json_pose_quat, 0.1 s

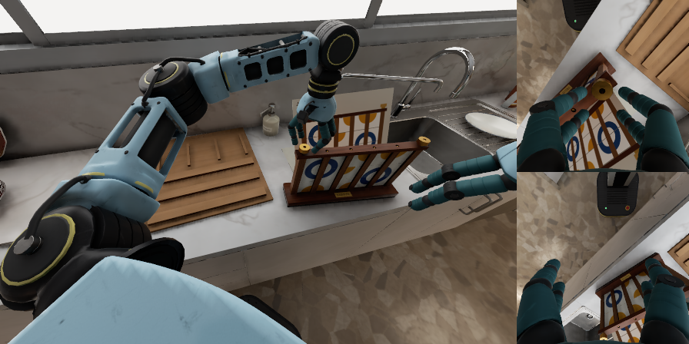R 381 -158 1253, 0 0 -100, 0 100 0, 112, tips 19 -66 131, 19 66 131, -19 66 131, -19 -66 131. L 519 124 1173, 0 -1 -100, 9 100 -1, 41, tips 19 29 131, 19 -29 131, -19 -28 131, -19 28 131. Base. Head 32 49. Camera 121 41 1480, 56 35 -75, 52 -85 0
{"right": {"position": [0.381, -0.158, 1.253], "rotation": [0.001, 0.000, -1.000, 0.000], "gripper": 0.112, "thumb": [0.019, -0.066, 0.131], "index": [0.019, 0.066, 0.131], "middle": [-0.019, 0.066, 0.131], "ring": [-0.019, -0.066, 0.131]}, "left": {"position": [0.519, 0.124, 1.173], "rotation": [0.000, 0.045, 0.999, -0.003], "gripper": 0.041, "thumb": [0.019, 0.029, 0.131], "index": [0.019, -0.029, 0.131], "middle": [-0.019, -0.028, 0.131], "ring": [-0.019, 0.028, 0.131]}, "base": [0.000, 0.000, 0.000], "head": [0.550, 0.849]}

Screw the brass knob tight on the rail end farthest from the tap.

{"right": {"position": [0.380, -0.158, 1.253]}, "left": {"position": [0.516, 0.135, 1.173], "rotation": [0.001, -0.278, 0.960, -0.002]}}
